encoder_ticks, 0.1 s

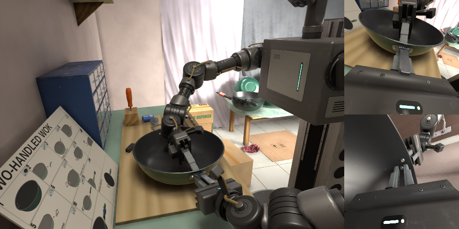R joints 84 -3 -124 60 17 35 -171, 554 212 77, -19 93 -32, 9 34 94, 13. L joints 76 60 -109 92 4 43 -115, 546 249 66, 19 -95 -24, -98 -20 0, 7. Torso joints 596. Base. Camera 695 733 475, -14 -92 -36, -98 17 -5
2999,2009,640,2731,2239,2441,97,13,2910,2735,802,3096,2092,2533,735,7,596,0,0,2048

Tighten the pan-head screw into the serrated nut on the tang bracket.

2996,2002,633,2724,2253,2440,73,13,2910,2735,802,3096,2092,2533,735,0,596,0,0,2048
